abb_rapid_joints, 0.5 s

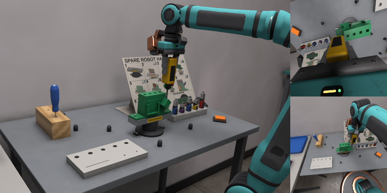R joints -22 -20 108 0 92 18, 419 145 251, 0 0 -100, -7 100 0, 42. Camera -465 864 474, 79 -54 -29, -55 -83 7
MoveAbsJ [-21.9,-19.9,108.3,0.1,91.8,17.9], vmax, fine, tool0;
g_MoveTo 41.8;

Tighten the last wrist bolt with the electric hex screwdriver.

MoveAbsJ [-22.0,-20.0,109.3,0.1,90.8,18.1], vmax, fine, tool0;
g_MoveTo 31.7;
